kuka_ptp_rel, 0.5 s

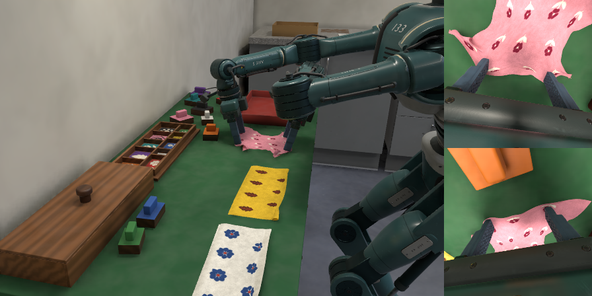R joints 78 -2 -84 43 -94 97 41, 523 -2 15, -25 -2 -97, 8 -100 0, 85. L joints 76 17 -94 113 60 -92 105, 374 5 15, 25 3 -97, 13 -99 0, 92. Torso joints 313. Base. Camera 275 1178 490, 23 -89 -40, -97 -25 0

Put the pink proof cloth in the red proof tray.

R: PTP_REL {A1 0.13, A2 -0.47, A3 0.05, A4 -1.25, A5 0.08, A6 0.03, A7 -0.29}
R: GRIP(88.8)
L: PTP_REL {A1 -0.14, A2 0.08, A3 -0.03, A4 0.70, A5 -0.06, A6 -0.16, A7 0.32}
L: GRIP(95.0)
